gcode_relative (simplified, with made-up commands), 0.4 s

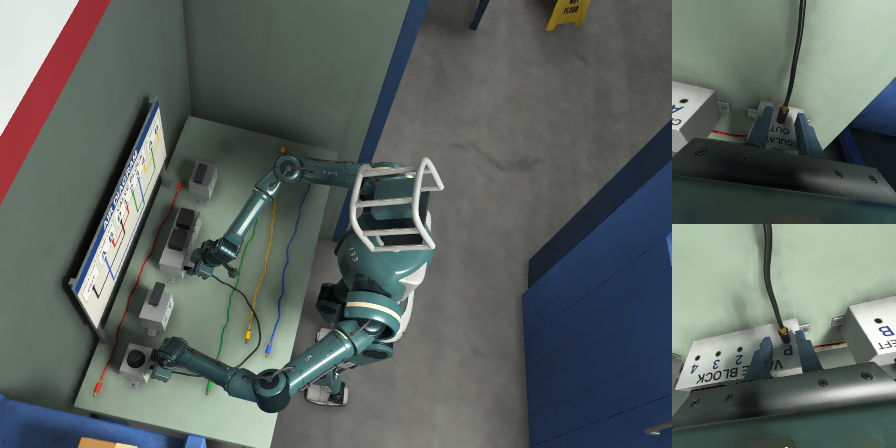R 587 59 66, 50 -1 -86, 2 100 0, 32. L 588 390 69, 29 0 -96, 0 100 0, 32. Base. Camera 268 835 1910, -5 -49 -87, -97 -18 15

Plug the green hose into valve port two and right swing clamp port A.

T1 G91 G1 X-28.4 Y-50.7 Z29.5 A0.2 B0.3 C-11.6 S32.4
T2 G91 G1 X-27.0 Y0.5 Z27.7 A1.2 B-3.2 C12.4 S32.4
